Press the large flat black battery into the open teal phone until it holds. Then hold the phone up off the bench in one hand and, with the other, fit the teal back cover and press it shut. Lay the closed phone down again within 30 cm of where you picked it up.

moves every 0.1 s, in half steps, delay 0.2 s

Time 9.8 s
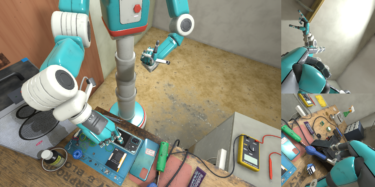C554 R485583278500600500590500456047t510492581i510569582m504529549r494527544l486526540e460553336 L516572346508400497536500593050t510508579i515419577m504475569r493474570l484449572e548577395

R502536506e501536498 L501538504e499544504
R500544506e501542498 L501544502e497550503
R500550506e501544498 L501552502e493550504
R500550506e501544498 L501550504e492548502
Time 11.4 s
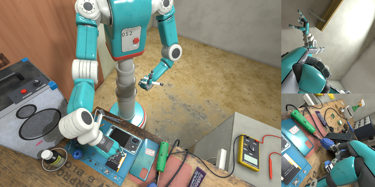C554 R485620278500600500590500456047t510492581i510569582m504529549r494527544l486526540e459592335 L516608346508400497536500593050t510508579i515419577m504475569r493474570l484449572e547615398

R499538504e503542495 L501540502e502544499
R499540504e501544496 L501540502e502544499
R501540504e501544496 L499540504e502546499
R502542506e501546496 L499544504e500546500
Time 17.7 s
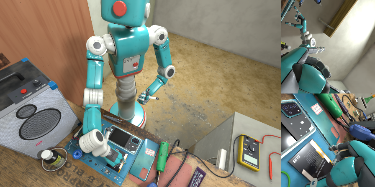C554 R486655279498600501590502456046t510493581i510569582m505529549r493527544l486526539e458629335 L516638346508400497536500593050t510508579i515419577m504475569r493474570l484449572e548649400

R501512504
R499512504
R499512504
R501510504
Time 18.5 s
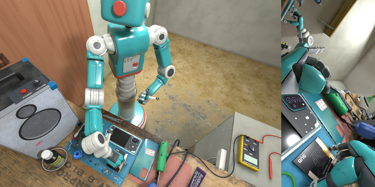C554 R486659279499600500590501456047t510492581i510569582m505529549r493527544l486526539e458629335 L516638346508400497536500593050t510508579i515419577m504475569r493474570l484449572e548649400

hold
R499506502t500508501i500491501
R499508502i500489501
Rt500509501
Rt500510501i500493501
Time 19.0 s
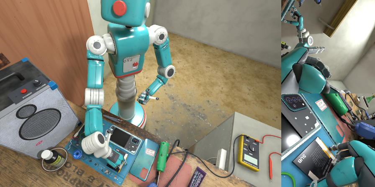C554 R486659278499600500590501456046t510493581i510568582m505529549r493527544l486526539e458629335 L516638346508400497536500593050t510508579i515419577m504475569r493474570l484449572e548649400

Ri500491501
Ri500490501
hold
R499508504i500489502
hold
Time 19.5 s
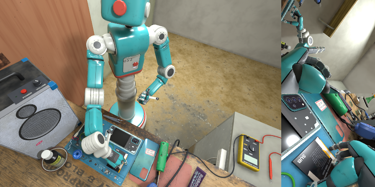C554 R487659278499600500590501456045t510494581i510569581m505529549r493527544l486526539e458629335 L516638346508400497536500593050t510508579i515419577m504475569r493474570l484449572e548649400

Rt500509502i500488503
Rt501515502i501482502m500500499r500500499l500500499
Rt501520502i502477502m500500498r500500498l500500498
Rt501520501
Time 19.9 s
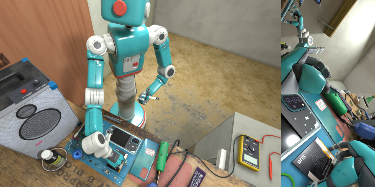C554 R487659278499600500590501456043t509495581i509568581m505529549r493527544l486526539e458629335 L516638346508400497536500593050t510508579i515419577m504475569r493474570l484449572e548649400

Rm500500498r500500498l501500498
R497508503m500500498r500500498
R497506503
R497506505500500500500m500500498r500500498l500500498
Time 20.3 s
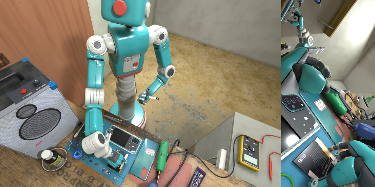C554 R487658278499600500590501456038t510499582i510565582m505529546r493527541l486526537e458629335 L516638346508400497536500593050t510508579i515419577m504475569r493474570l484449572e548649400

R497504505
hold
Rm500500498r500500498l500501499
hold
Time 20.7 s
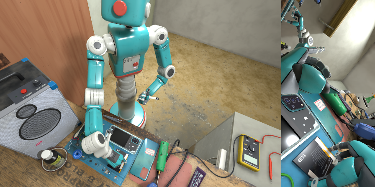C554 R487658278499600500590501456037t510500582i510565582m505529544r494526539l486526535e458629335 L516638346508400497536500593050t510508579i515419577m504475569r493474570l484449572e548649400

hold
hold
hold
hold
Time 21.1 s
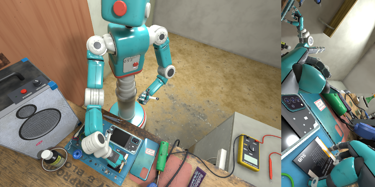C554 R487658278499600500590501456037t510500582i510565582m505529543r494526538l486527534e458629335 L516638346508400497536500593050t510508579i515419577m504475569r493474570l484449572e548649400

hold
hold
hold
hold
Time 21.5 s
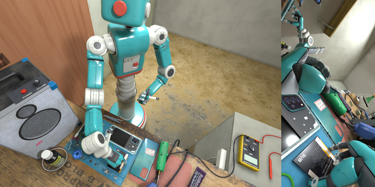C554 R487658278499600500590501456037t510500582i510565582m505529543r494526538l486527534e458629335 L516638346508400497536500593050t510508579i515419577m504475569r493474570l484449572e548649400

hold
hold
hold
hold
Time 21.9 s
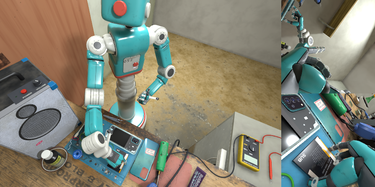C554 R487658278499600500590501456037t510500582i510565582m505529543r494526538l486527534e458629335 L516638346508400497536500593050t510508579i515419577m504475569r493474570l484449572e548649400

hold
R499502504
R499500504
R497496505
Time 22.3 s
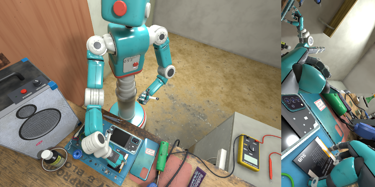C554 R487658278499600500590501456037t510500582i510565582m505529543r494526538l486527534e458629335 L516638346508400497536500593050t510508579i515419577m504475569r493474570l484449572e548649400

R497492505
R499488504
R501482504
R501476504
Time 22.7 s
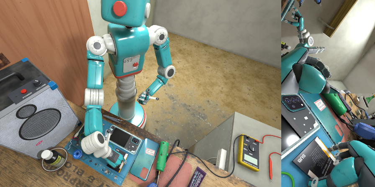C554 R486658278499600501590501456037t510499582i511564583m505529543r494526538l486527534e458629335 L516638346508400497536500593050t510508579i515419577m504475569r493474570l484449572e548649400

R501472504t502517500i500482500m500501499r500501500l500501499
R499472504
R499480504
hold
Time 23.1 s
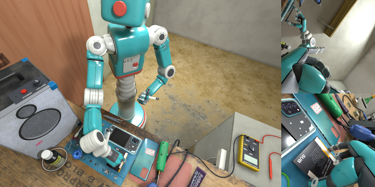C554 R486653278499600500590501456038t510499582i510564583m505529542r494527538l486527534e457628334 L516638346508400497536500593050t510508579i515419577m504475569r493474570l484449572e548649400

hold
hold
Rt499517500r500501499
hold
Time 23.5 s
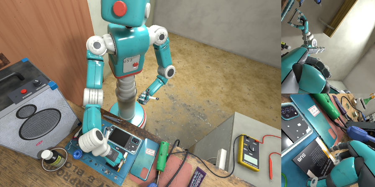C554 R486652278499600500590501456038t511499582i509563582m505530542r494527538l486528534e457628334 L516638346508400497536500593050t510508579i515419577m504475569r493474570l484449572e548649400

R502498508
hold
R502496506
hold
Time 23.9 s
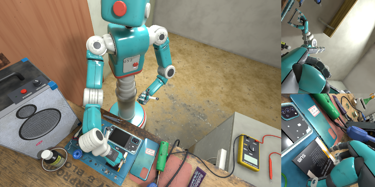C554 R486652279499600500590501456038t510499582i509563582m505530542r494528537l486528533e457628334 L516638346508400497536500593050t510508579i515419577m504475569r493474570l484449572e548649400

hold
hold
hold
R500498506500510500500
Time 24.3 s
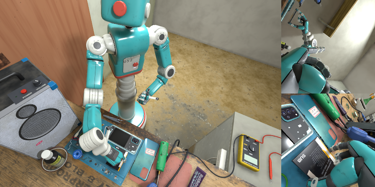C554 R487651279499600500590501456038t510499582i509563582m505530542r494528537l486528533e457628334 L516638346508400497536500593050t510508579i515419577m504475569r493474570l484449572e548649400

R501496510502524499500
R500494515501538498500
R500494516501548498500
R501494518501552498500
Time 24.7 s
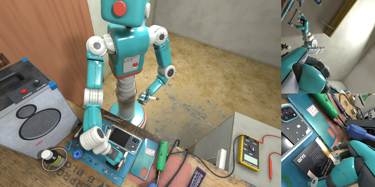C554 R487651280499600501584501446038t510499582i509563582m505530542r494528537l486528533e457632337 L516638346508400497536500593050t510508579i515419577m504475569r493474570l484449572e548649400

R501494518501552498500
R501494518501552498500
R499496519501552498500
R499496519501552498500t499517500
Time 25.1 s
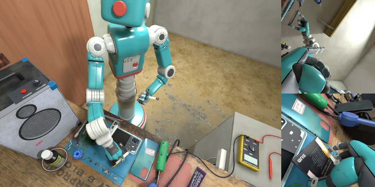C554 R487650283502600502559501419038t510499582i509563582m505530542r494528537l486528533e457637341 L516638346508400497536500593050t510508579i515419577m504475569r493474570l484449572e548649400

R500496516499552498500
R500496516499552498500
R501496518499552498500e511508510
R501496518499552498500e505504505
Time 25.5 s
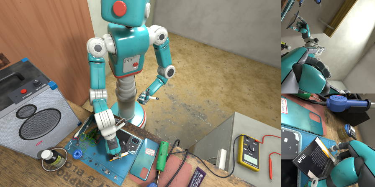C554 R486650286504600501525500403038t509499582i509563582m505530542r494528537l486528533e461641345 L516638346508400497536500593050t510508579i515419577m504475569r493474570l484449572e548649400

R499498519499552496500e502502501
R499498519499552496500e511502503
R499498519499550498500e513500501
R501500529499546498500e507502504
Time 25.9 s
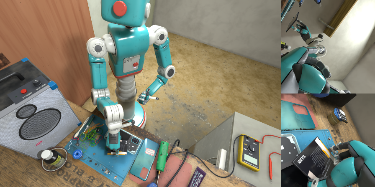C554 R486650290506600499487500401038t509499582i510563582m505530542r494528537l486528533e462642347 L516638346508400497536500593050t510508579i515419577m504475569r493474570l484449572e548649400

R501504541499540498500e506508513
R499508552499524498500
R499514552
R499518535
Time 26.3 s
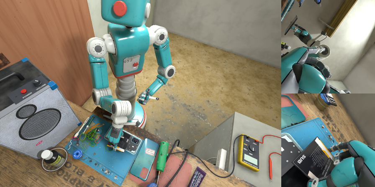C554 R487650296507600496457500410038t509499582i510563582m505530542r494528537l486528533e462644350 L516638346508400497536500593050t510508579i515419577m504475569r493474570l484449572e548649400

R500518516500500500500
R502512506
Rt501518500i501483500
hold
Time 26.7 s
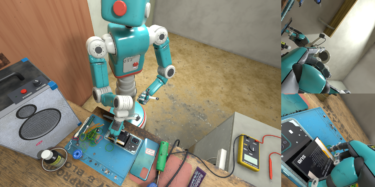C554 R487654302507600496456500410038t509499582i510563582m505530542r494528537l486528533e461647354 L516638346508400497536500593050t510508579i515419577m504475569r493474570l484449572e548649400

hold
hold
R498498501
R498498499
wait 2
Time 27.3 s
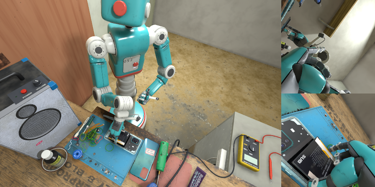C554 R487654302507600496456500410038t509499582i510563582m505530542r494528537l486528533e461647354 L516638346508400497536500593050t510508579i515419577m504475569r493474570l484449572e548649400

hold
R501500502501500504500t502518500
R501500502504502507500
R502500501505502509500
R502500501505502509500
